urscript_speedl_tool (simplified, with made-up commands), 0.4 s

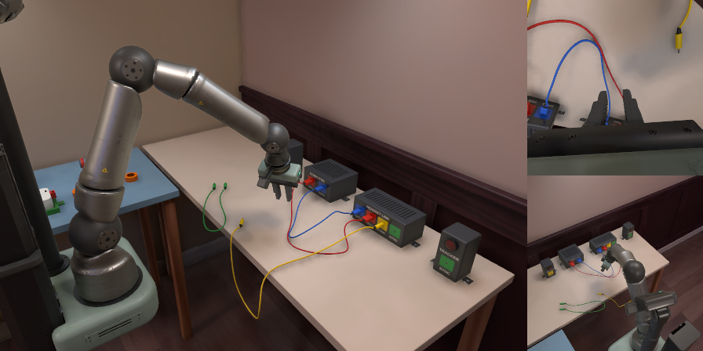R 53 581 982, 14 94 32, -92 0 40, 22. Camera 698, 0 46 89, 100 1 0

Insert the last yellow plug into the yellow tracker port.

speedl(in_tool([0.061, 0.220, 0.045, -0.15, 0.00, -0.44]), a=5)
rq_move(203)
